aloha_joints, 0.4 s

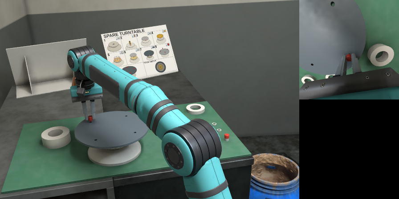R joints -17 23 60 0 97 25, 838 234 138, 0 0 -100, 15 99 0, 15. Camera -316 416 701, 86 -31 -41, -37 -93 -5
[-0.293, 0.393, 1.048, -0.001, 1.695, 0.440, 0.14]

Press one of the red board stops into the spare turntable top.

[-0.294, 0.387, 1.088, -0.001, 1.662, 0.441, 0.00]
